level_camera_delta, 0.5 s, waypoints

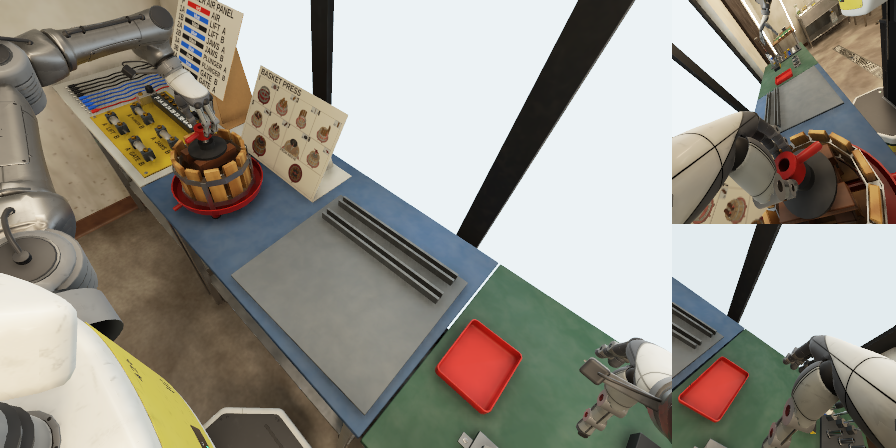R 377 477 111, 0 100 0, 71 0 70, 104, tips 9 -10 133, 25 112 135, 7 113 135, -11 113 131. L -359 537 785, 2 100 0, -88 2 48, 34, tips 14 -25 133, 26 -75 135, 7 -75 135, -11 -46 61. Base. Camera 782, 3 77 64, 100 -3 0

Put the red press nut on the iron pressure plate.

R500500500500500500500 L499500500501499500517t499509500i499490500m500488500r500501504 B500500500
